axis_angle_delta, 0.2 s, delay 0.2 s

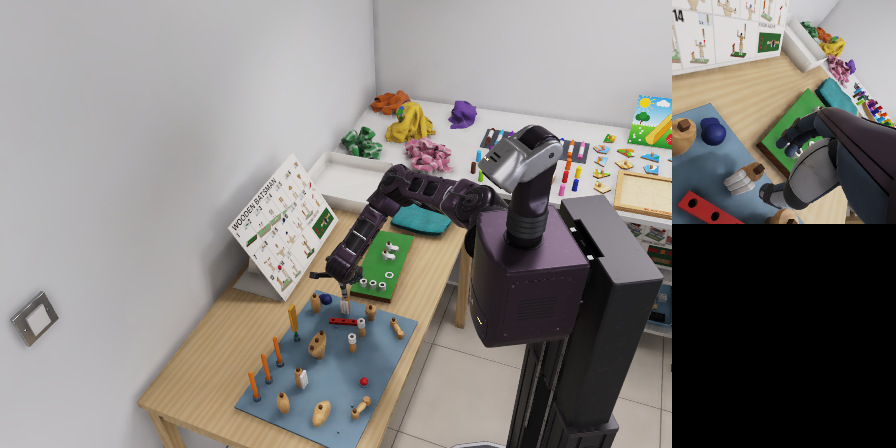R 358 -438 109, 0 0 -100, -28 -96 0, 40, tips 13 13 104, 20 66 105, 5 65 105, -8 34 56, -18 33 50. Base. Camera 392 758 1335, -1 -77 -63, -99 8 -8

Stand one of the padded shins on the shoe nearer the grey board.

position: 0.3 0.1 -1.5; rotation: 0.63 0.28 -0.73 0.2; gripper: 4.0; thumb: 0.0 0.0 0.0; index: 0.0 0.0 0.0; middle: 0.0 0.0 0.0; ring: 0.0 0.0 -0.1; little: 0.0 0.0 0.0
base: 0.0 0.0 0.0
